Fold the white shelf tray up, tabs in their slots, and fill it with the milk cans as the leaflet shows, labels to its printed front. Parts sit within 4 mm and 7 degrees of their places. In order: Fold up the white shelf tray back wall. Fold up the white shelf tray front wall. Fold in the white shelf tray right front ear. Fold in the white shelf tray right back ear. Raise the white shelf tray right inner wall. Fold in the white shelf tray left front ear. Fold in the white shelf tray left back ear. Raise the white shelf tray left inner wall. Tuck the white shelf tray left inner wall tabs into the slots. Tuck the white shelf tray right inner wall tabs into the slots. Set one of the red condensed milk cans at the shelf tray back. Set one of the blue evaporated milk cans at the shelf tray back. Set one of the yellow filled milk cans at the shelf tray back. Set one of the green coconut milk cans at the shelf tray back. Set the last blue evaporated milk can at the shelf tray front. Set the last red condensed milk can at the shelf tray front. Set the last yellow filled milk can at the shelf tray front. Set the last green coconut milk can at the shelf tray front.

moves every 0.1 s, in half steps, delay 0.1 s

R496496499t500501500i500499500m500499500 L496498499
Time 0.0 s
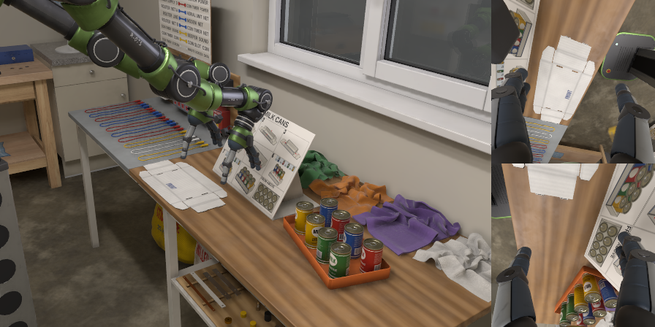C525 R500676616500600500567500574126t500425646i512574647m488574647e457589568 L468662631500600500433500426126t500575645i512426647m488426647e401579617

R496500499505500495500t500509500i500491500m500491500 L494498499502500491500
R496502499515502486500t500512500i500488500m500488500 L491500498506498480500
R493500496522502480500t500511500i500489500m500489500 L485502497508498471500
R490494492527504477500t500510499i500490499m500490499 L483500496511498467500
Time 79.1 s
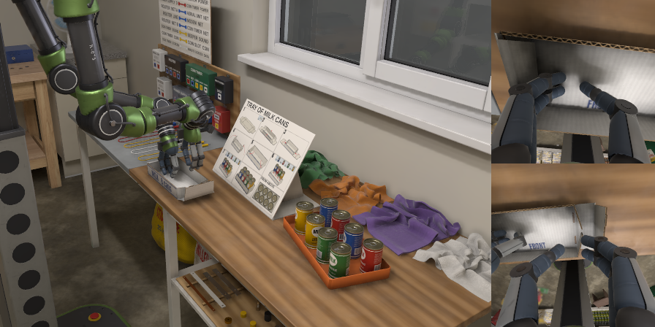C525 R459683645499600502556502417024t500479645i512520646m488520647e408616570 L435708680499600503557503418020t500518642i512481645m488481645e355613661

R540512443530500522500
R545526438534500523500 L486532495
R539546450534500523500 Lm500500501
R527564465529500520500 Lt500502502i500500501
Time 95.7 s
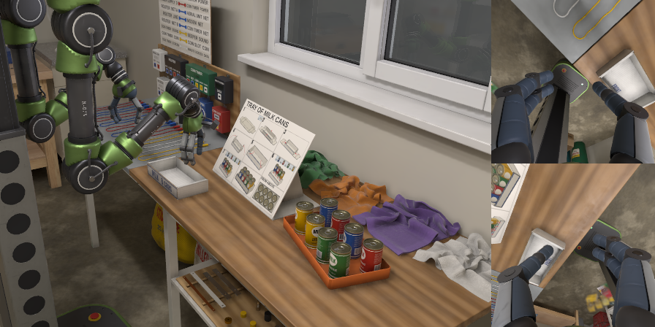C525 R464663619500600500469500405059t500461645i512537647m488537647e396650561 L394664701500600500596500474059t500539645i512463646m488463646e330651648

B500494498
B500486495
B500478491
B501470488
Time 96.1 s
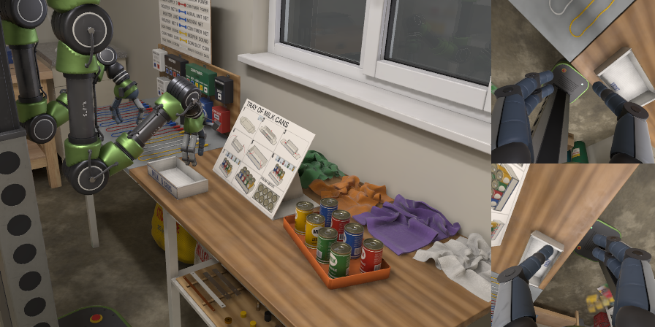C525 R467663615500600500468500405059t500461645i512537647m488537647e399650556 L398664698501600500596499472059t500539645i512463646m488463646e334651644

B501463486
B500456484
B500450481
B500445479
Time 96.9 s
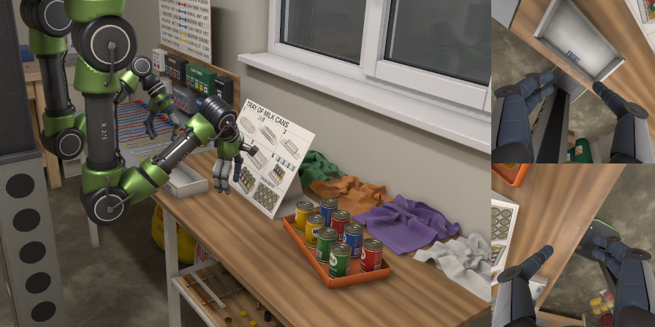C525 R497663564500600500457500410059t500461645i512537647m488537647e422650515 L440664654500600500592500461059t500539645i512463646m488463646e369651610

B500432474
R498500499 B500432474
B500433474
B500435475
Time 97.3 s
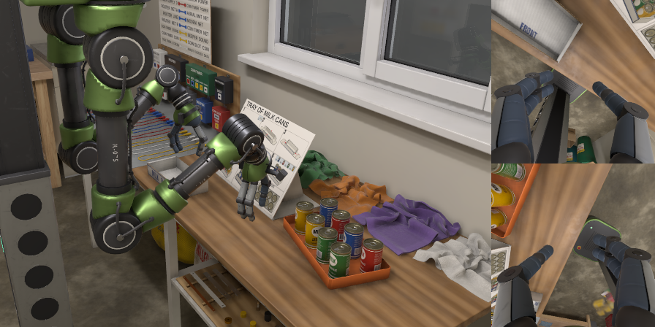C525 R513664529500600500450500414059t500461645i512537647m488537647e434650486 L463664624500600500589500453059t500539645i512463646m488463646e389651585

B500439476
B500443478
B500447480
B500452482
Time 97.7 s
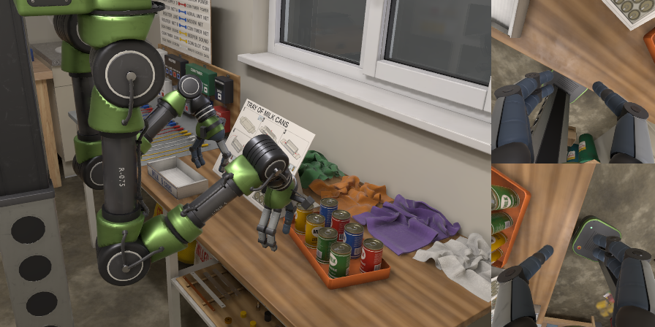C525 R525664498500600500444500417059t500461645i512537647m488537647e443650461 L481664596500600500585500448059t500539645i512463646m488463646e404651563

B500459484
B500467487
B500474490
B500481493
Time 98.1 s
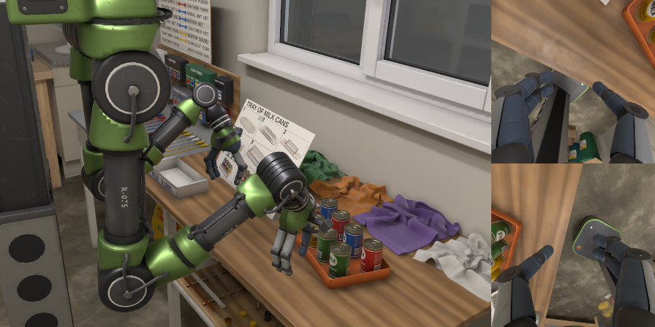C525 R530664479500600501440500420059t500461645i512537647m488537647e447650446 L491663579500600500583500444059t500539645i512463646m488463646e413651549

B501489496
hold
hold
hold
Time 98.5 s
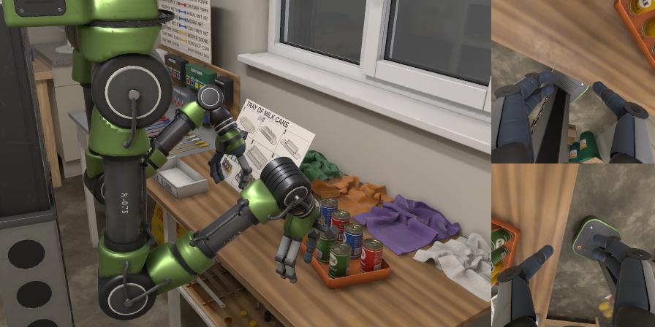C525 R532664476500600500440500420059t500461645i512537647m488537647e448650443 L493664577500600500583500443059t500539645i512463646m488463646e415651547

hold
hold
hold
hold
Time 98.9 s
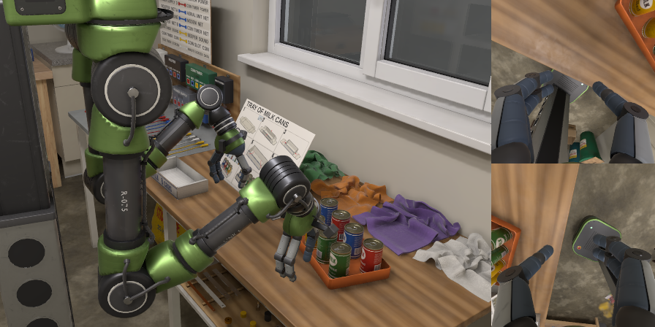C525 R531664477500600500440500420059t500461645i512537647m488537647e448650443 L493664577500600500582500443059t500539645i512463646m488463646e415651547

hold
hold
hold
hold
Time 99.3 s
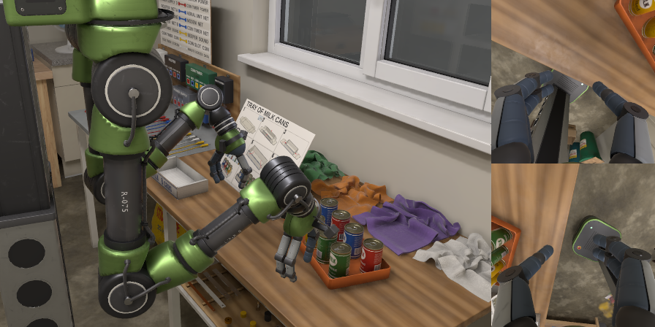C525 R531664477500600500440500420059t500461645i512537647m488537647e448650443 L493664577500600500583500443059t500539645i512463646m488463646e415651547

hold
R511502528500494500500
R525506562500488500500
R540510599500482500500
R549512622500480500500
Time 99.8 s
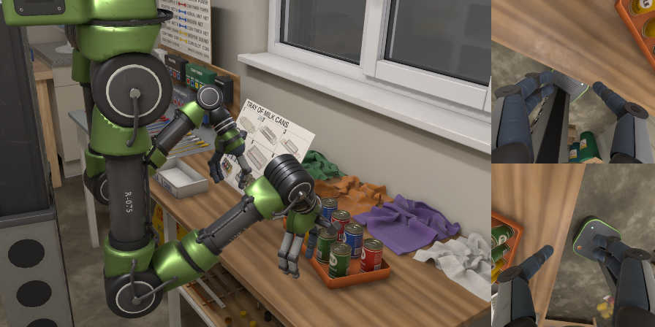C525 R535665485500600500444500417059t500461645i512537647m488537647e454651445 L493664577500600500583500444059t500539645i512463646m488463646e415651547

R555512637500482500500
R557512645502482500500
R558512651502484500500
R558514651501486498500
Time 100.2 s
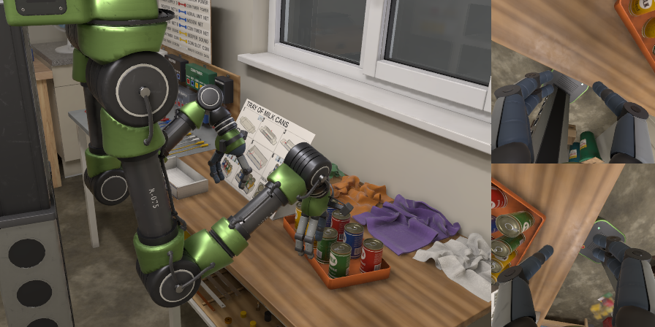C525 R545667508499600499453499412059t500461645i512537647m488537647e470649453 L493664577500600500582500443059t500539645i512463646m488463646e415651547

R561514652501490498500
R560514650502492500500
R560514650502492500500
R560514650
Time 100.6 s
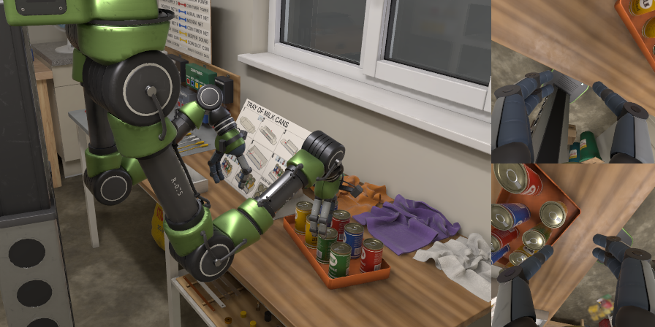C525 R555670533499600499459499409059t500461645i512537647m488537647e485644467 L493664577500600500583500443059t500539645i512463646m488463646e414651547

R560514650501496498500
R562512648501496498500
R557512639
R552510625
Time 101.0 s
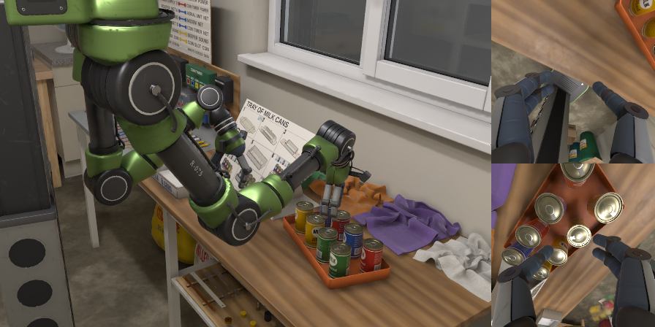C525 R565672558499600499461499408059t500461645i512537647m488537647e497633484 L493664577500600500583500444059t500539645i512463646m488463646e414651547

R542508601
R533506579
R521504546
hold
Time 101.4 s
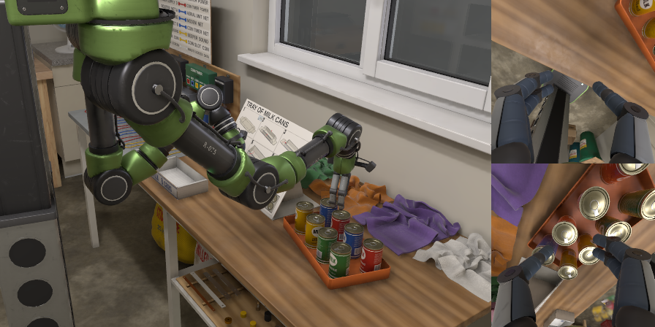C525 R572674573500600499461499408059t500461645i512537647m488537647e505621495 L493664577500600500583500443059t500539645i512463646m488463646e414651547

hold
R500498498502500500500
hold
hold
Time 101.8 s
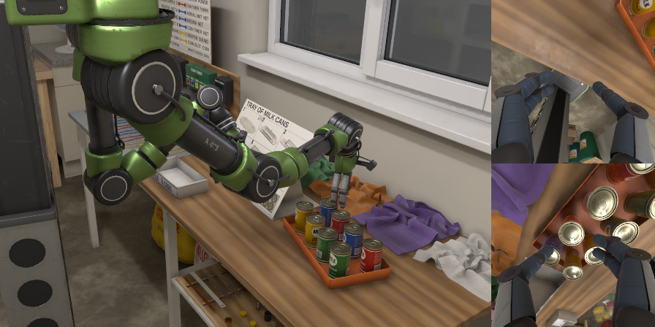C525 R572674574500600500461500408059t500461645i512537647m488537647e505620496 L493664577500600500583500444059t500539645i512463646m488463646e414651547

R500512500500494500500
R502528501500488500500
R505544503500484500500
R505550503502484500500
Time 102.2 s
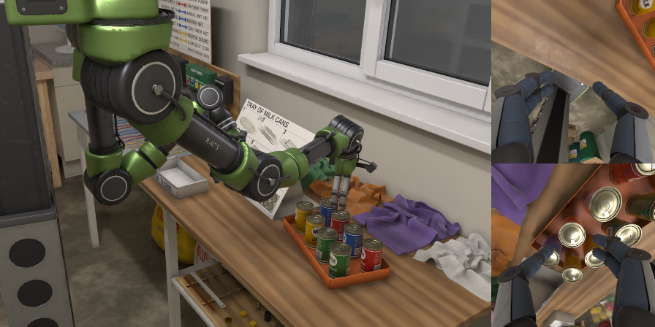C525 R573678575500600500466499406059t500461645i512537647m488537647e506619496 L493664577500600500583500444059t500539645i512463646m488463646e414651547

R502552500
R501550498
R500542498
R500534498
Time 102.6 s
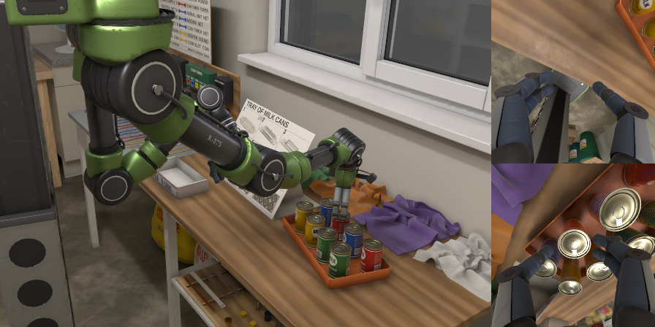C525 R573686575500600500470500404059t500461645i512537647m488537647e508616497 L493664577500600500583500443059t500539645i512463646m488463646e414651547

R497522497
hold
hold
hold
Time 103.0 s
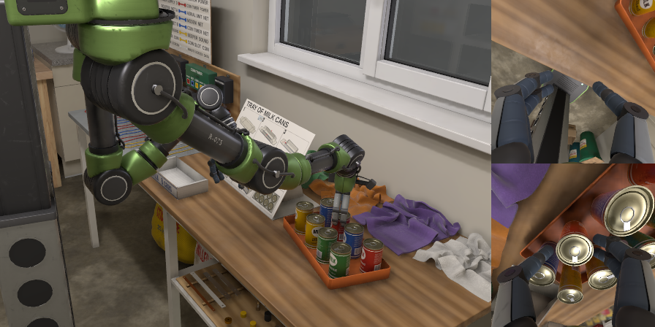C525 R573689575500600500470500404059t500461645i512537647m488537647e508616497 L493664577500600500583500443059t500539645i512463646m488463646e414651547

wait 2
R500498498
Rt500508500i500492500m500492500
Rt500502500i500498500m500498500
Rt500508499i500494499m500494499
Rt500505500i500495500m500501500
